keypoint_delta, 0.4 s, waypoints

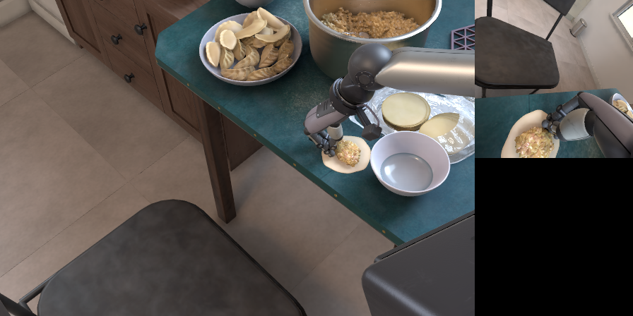R 97 789 615, 24 97 -5, -95 24 20, 0, tips 11 41 102, 18 37 104, 2 39 104, -10 38 102. Camera 1519, -7 79 61, 100 8 0

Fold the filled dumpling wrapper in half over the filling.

R504498494476508512460504507t502485502i500514502m501513502r499516500
